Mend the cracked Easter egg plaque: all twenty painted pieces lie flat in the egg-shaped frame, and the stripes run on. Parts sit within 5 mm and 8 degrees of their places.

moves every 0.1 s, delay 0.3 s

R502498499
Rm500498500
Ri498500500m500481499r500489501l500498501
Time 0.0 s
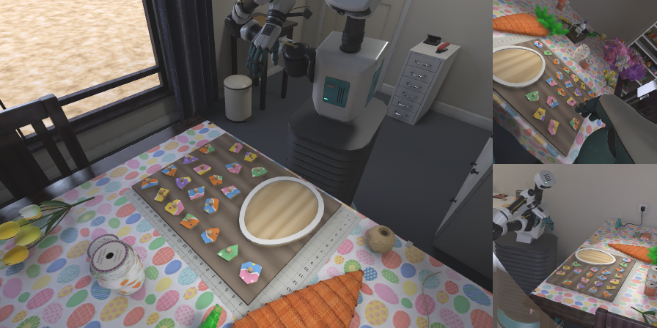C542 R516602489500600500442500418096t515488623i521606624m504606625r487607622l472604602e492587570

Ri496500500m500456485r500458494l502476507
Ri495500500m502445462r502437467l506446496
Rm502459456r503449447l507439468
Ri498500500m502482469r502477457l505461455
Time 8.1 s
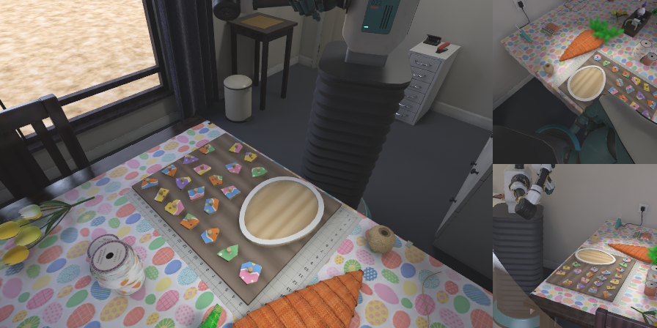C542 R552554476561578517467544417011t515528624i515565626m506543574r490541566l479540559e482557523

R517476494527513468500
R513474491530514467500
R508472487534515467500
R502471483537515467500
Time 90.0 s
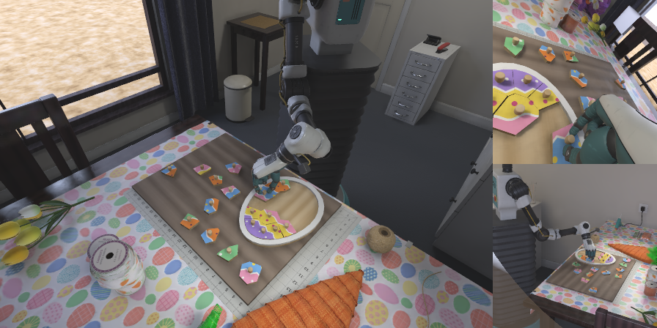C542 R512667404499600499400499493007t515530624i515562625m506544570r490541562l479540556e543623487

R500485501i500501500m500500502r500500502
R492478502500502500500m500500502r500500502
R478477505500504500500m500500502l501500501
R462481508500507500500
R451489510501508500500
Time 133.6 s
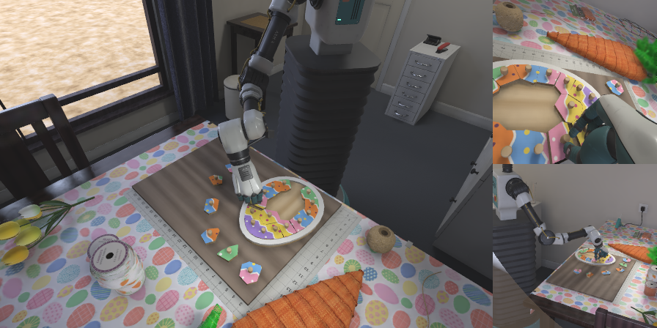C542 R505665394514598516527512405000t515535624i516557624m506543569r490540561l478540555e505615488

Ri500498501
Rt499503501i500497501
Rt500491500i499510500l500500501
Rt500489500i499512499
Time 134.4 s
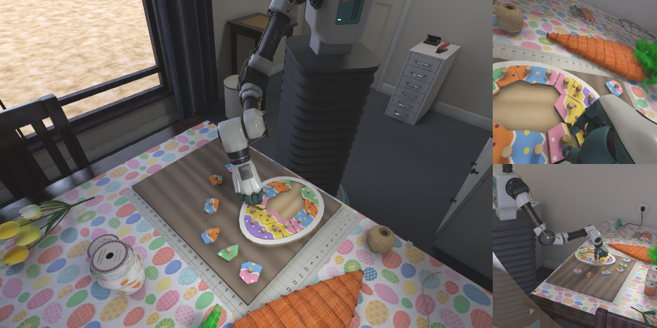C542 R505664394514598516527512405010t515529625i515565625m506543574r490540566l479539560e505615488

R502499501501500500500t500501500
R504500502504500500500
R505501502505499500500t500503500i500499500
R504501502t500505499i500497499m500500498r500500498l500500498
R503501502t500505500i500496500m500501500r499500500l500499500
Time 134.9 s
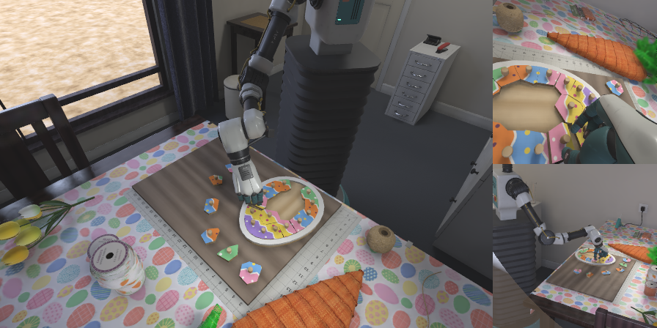C542 R506664394514598517527513405012t515528625i515566625m506543574r490540566l479539560e505615488

R501500502t500505500m500500501l500500501
R501500501m500500501r500500501l500500501
Rt500504500i500496500
Rt500504500i500496500
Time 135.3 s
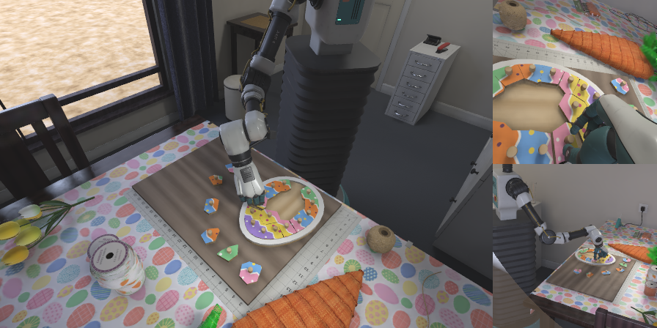C542 R507666395514597521528516405006t515533624i515563625m506544573r490540566l479539559e506615486

Rt500503500i501496500
Rt500503499i500498499r500500499
Rt500504499i500497499m500500498r500500498l500500498
R501496501498500502500m500500497r500500497
R501494502496499503500t500505499i501495499m500500497r500500497l501500497
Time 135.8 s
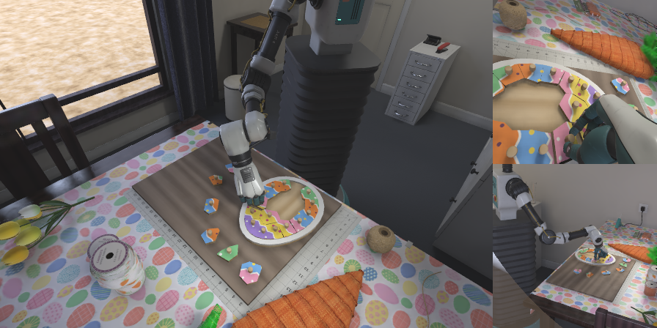C542 R507666395514597521528516405001t515536625i516560626m506543574r490540566l479539560e507615486

R501492502491498505500m500500497l501501498
R500493503488497507500
R500494503486496507500
R501496503487496507500
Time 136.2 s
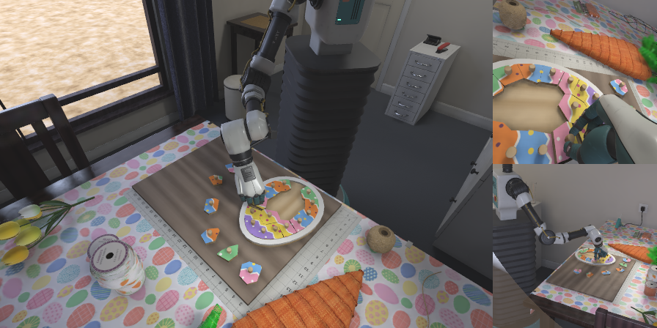C542 R507665395512598518528514405001t515536625i516560626m506544572r490540563l479539557e506615487

R501497502491498504500
hold
hold
hold
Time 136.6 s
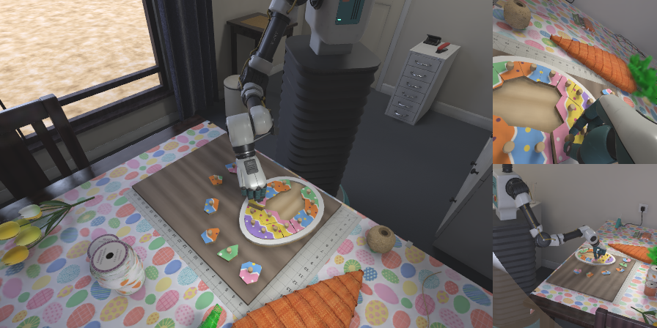C542 R506663395502600502532501405001t515536625i516560626m507544570r490540562l479540556e505618495

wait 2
R500500501501501500500
R500502501
R501503501
R501503500
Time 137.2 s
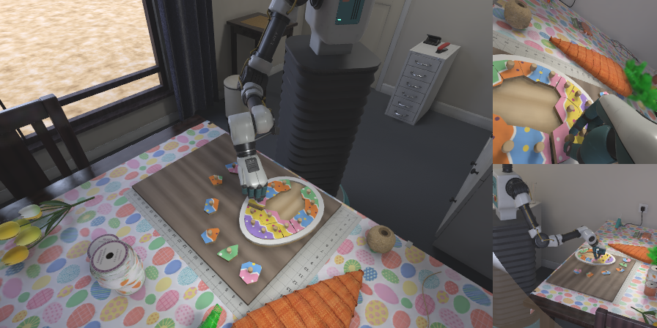C542 R506663395501600498533498405001t515536625i516560626m507544570r490540562l479540556e505619497

R500504500
R499504499t501504499i500497499r500500499
R500503500t500501500i500499500
R500501500t500499500i500501500r500500501
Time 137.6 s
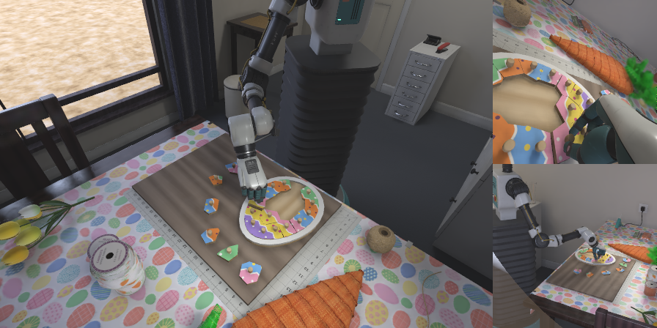C542 R506665395501600499532499405001t515536625i516560626m507544570r490540562l479540556e505619497

R501500501t500497500i500503500r500500501
Rt500495500i500505500
Rt500492500i499507500m500500502r500500501l500500501
Rt500494500i499503500r500500502l500500502
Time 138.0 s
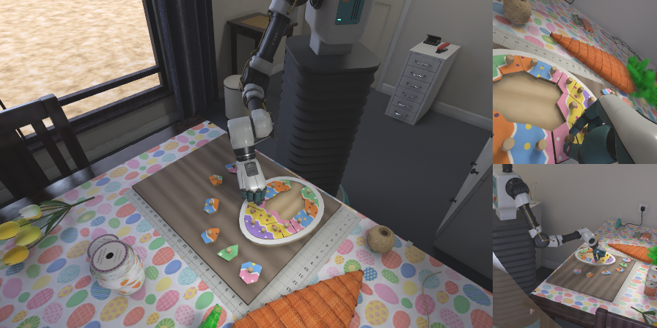C542 R506667395501600499532499405002t515535625i516561626m507544570r490540562l479540556e506619496

Rt500497499m500500502
Rm500500502r500500502l500500502
R501494500m500500502
R501486500l500499501
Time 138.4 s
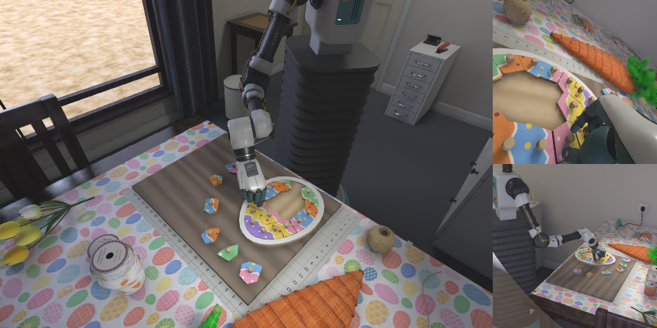C542 R506667395501600499532499405012t515528625i515567626m507544571r490540564l479540557e506619496

R505479504500497500500m500500501
R512477512500491500500
R522480520500483500500
R531485526500477501500
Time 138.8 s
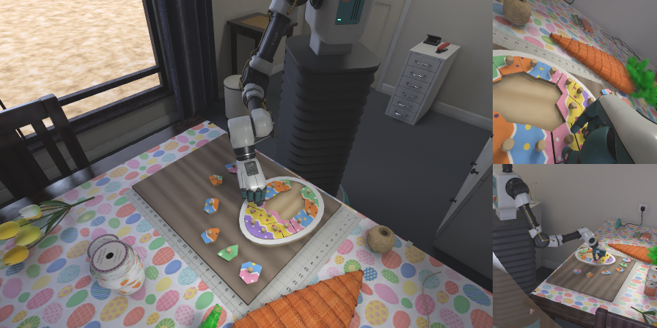C542 R506665394501600499532499405012t515528624i515566626m507543573r490540566l479540559e505619496

R535492529500474501500
R536497530501473500500
R531501526501476500500
R526504522501480500500
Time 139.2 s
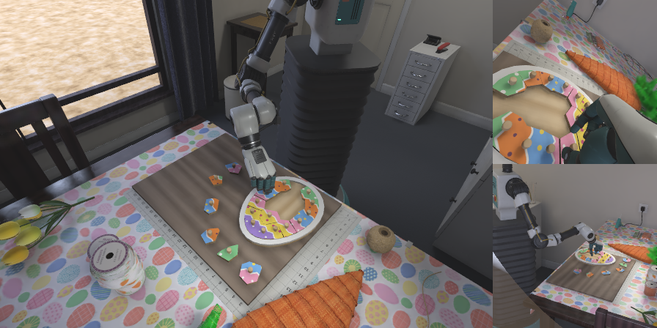C542 R513658401500600499550499413012t515528624i515566626m507543574r490540566l479539559e502619500

R520507517500485500500
R514509512500490500500
R508508506501494500500
R504504503
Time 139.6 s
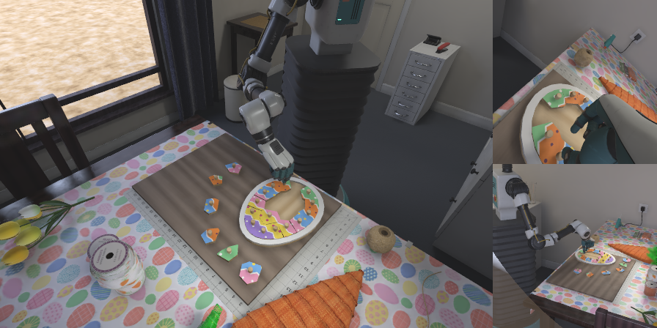C542 R525658411500600500575500434012t515528624i515566626m507543574r490540566l479539559e505621504

hold
hold
hold
R501503500
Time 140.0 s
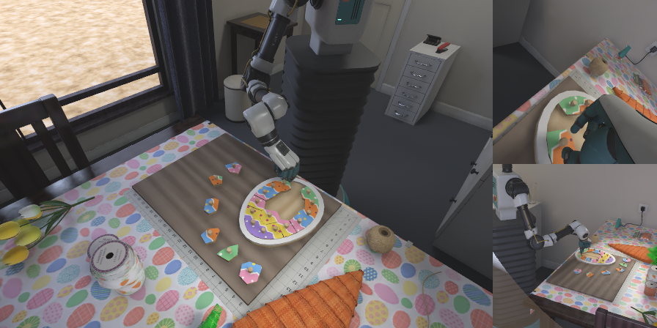C542 R529661414500600500582500442012t515528624i515566626m507543574r490540566l479539559e507622504

R501508499t500501500i500498499
R501510499t500503500i501495499m500500499r500500499l500500499
R501508500t500504500i501494500m499500501r500500501l500500501
R501506501t500504500i500496500l500500501
R501504501t500504500i500496500m500500501
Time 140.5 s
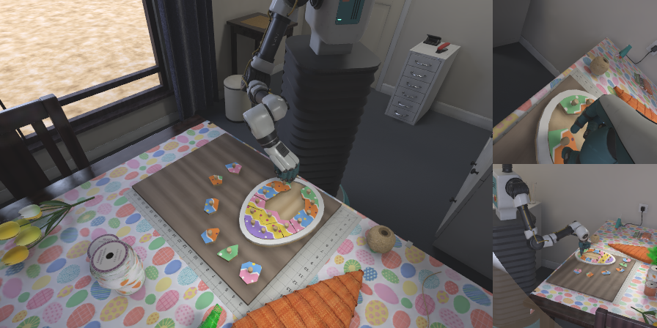C542 R529663414500600501582500442011t515528624i515566626m507543574r490540566l479539559e508622504

Rt500504500i500495500
R501500500t500504500i500497500
Rt500502500i500501500
Rt500503499i501496499m500500499r500500499l501500499
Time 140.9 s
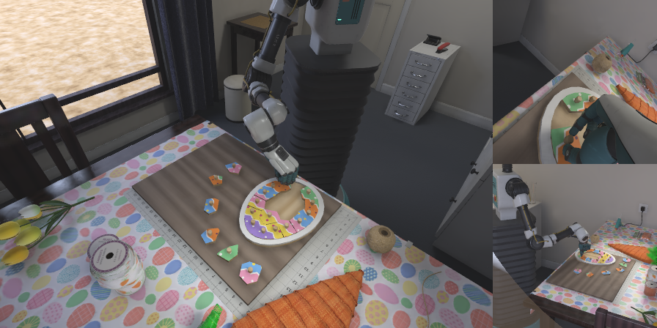C542 R529666414500600500582500442004t515533624i516560625m506543574r490540566l478539560e509623505

Rm500500497r500500497l501500497
R500499501t500503499i501495499
R499499500500499500500m500500497r500500497
R499499500500498500500m500500498l500501498
R498499500500497500500m500500498r499501498
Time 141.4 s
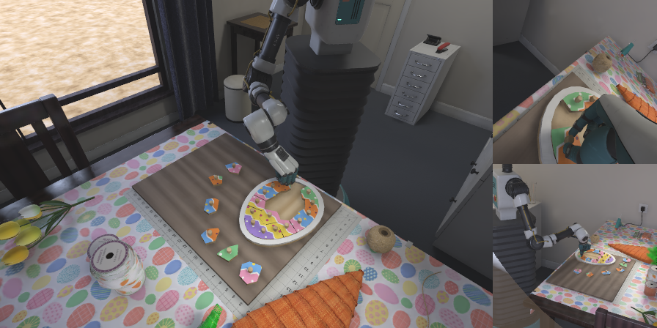C542 R529667414500600500582500442002t515534624i516558626m507543573r491540565l479539559e509623504

R498499501499497500500t500502499i500498499m500500499r500501500l500500499
Rt500499500i499500500m500500501r500500501l500499501
R500499500500499500500t500498500i500502500
Rt500495500i500504500
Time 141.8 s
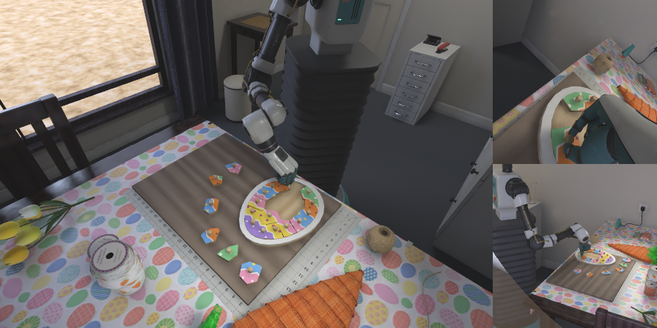C542 R529667414500600500583500444002t515534624i516558626m507543570r490540562l479540556e509623504

R501498500t500495500i500507499m500500501r500500501l500500501
Rm500500502r500500502l500500502
Ri499503500
R501497501m500500502r500500502
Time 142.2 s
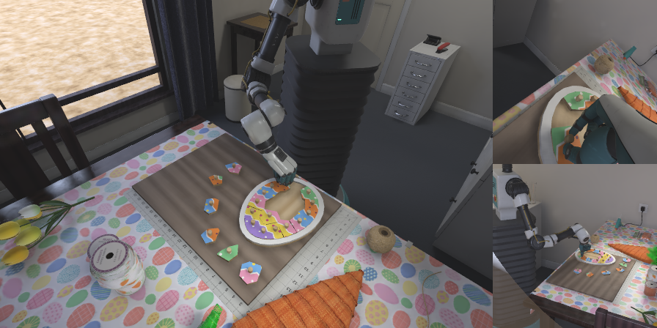C542 R528667414500600500584500446005t515532624i516561626m507544571r490540563l479539557e508622504

R501490501
R498482502500499500500i500499500l500500501
R489478507500494500500
R477478513500489500500
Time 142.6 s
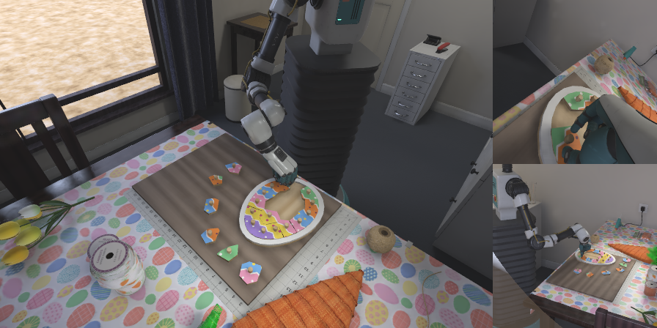C542 R528667414500600500584500446011t515529624i515566626m507543573r490540565l478539559e508622504

R464484521500484500500
R455490526500480500500
R451495528500478500500
R450497528500477500500
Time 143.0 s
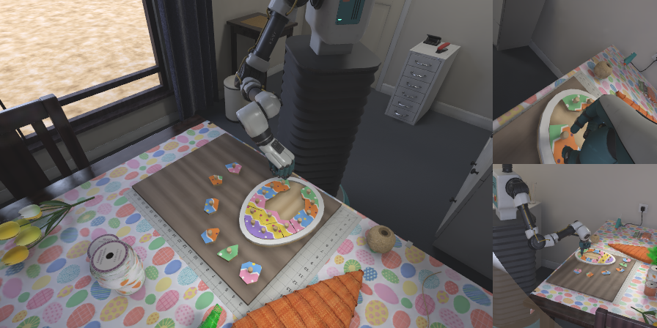C542 R524659416500600500588500452011t515529624i515566626m507543574r490540566l478539560e499618504

R453499527501478500500
R456501526501480500500
R463506522500483500500
R471511517500486500500
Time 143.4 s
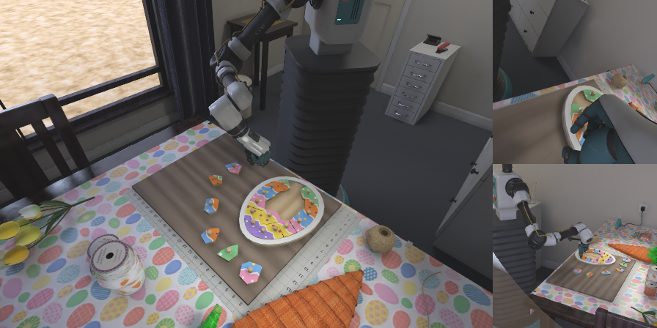C542 R505657427500600499598500480011t515529624i515566626m507543574r490540566l478539560e479603508

R482514511501491500500
R491513506501495500500
hold
R500502501
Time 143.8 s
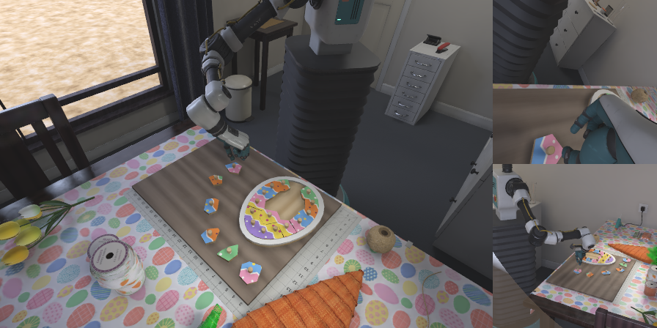C542 R489660436500600500600500504011t515529624i515565626m507543574r490540566l478539560e472595509

hold
hold
R501498500
hold
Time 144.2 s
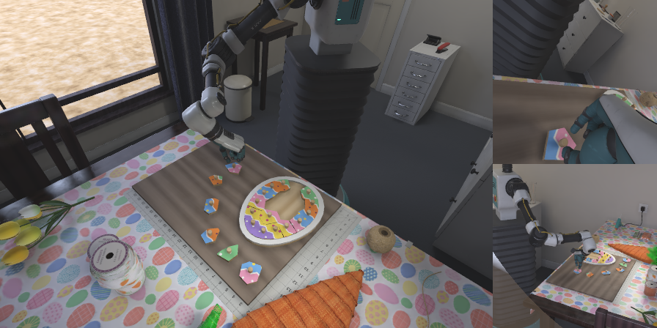C542 R487664438500600500600500509011t515529624i515565626m507543574r490540566l478539560e474597508

hold
R501498499
hold
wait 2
R501503501
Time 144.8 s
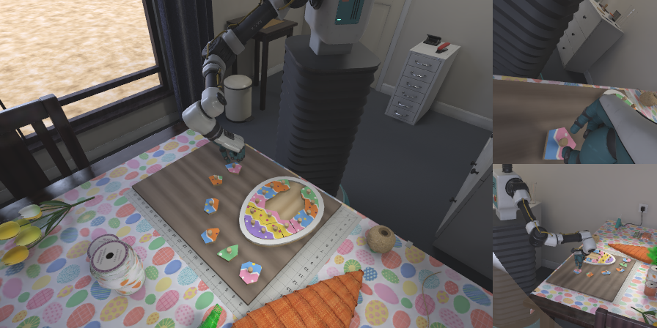C542 R487664438500600500600500508011t515529624i515565626m507543574r490540566l478539560e474597508

R502508500i500499500
R502510500t500503500i500496499m500500499r500500499l501500499
R501509500t500504500i500495500m499500501r499500500l501500500
R500506500i500495500
R501504500t500503500i501496500m500500501
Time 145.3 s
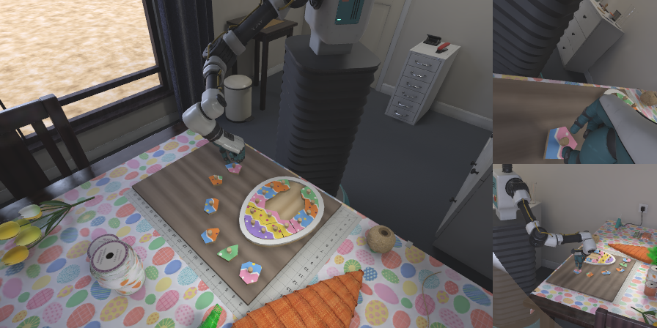C542 R487665438500600500600500508011t515529624i515565626m507543574r490540566l478539560e475599508

Rt500503500i501495500
Rt500503500i501495500
Rt500501500i500499500
Rt500503499i500497498m500500499r500500499l500500499
